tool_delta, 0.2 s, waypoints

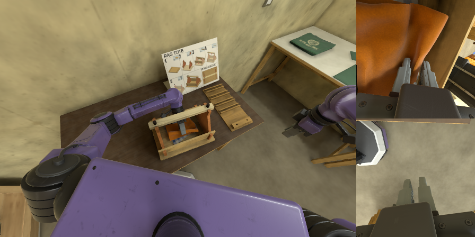R 462 461 194, 1 100 0, 77 -1 64, 14. L 26 639 276, 22 77 -60, 27 -64 -72, 21. Base. Head 11 61. Camera 703, 0 87 49, 100 0 0

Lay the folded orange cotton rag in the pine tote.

R500500500 L500502497500500500504 B500500500
